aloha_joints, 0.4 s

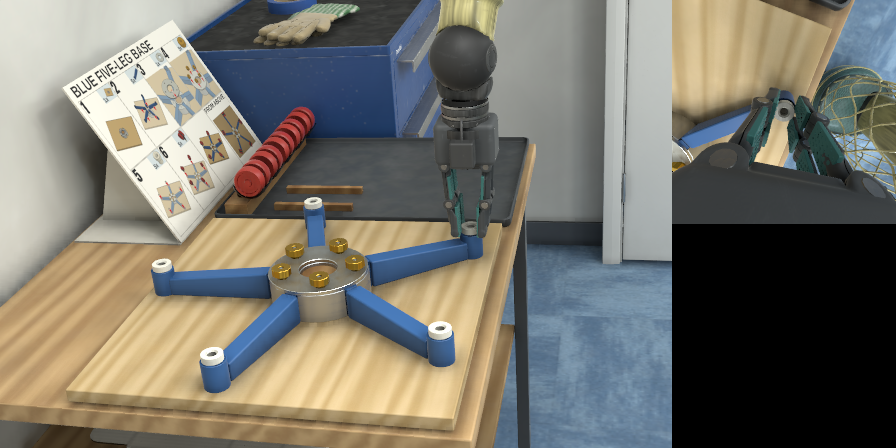R joints 137 21 17 131 -72 -28 -14, 543 -188 77, 0 0 -100, -99 11 0, 23. Torso joints 624. Base. Camera 481 1058 657, 18 -89 -42, -98 -15 -10
[2.395, 0.361, 0.296, 2.288, -1.263, -0.485, -0.253, 0.20, 0.624, 0.000, 0.000, 0.000]

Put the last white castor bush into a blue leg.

[2.395, 0.360, 0.295, 2.289, -1.264, -0.483, -0.251, 0.51, 0.624, 0.000, 0.000, 0.000]
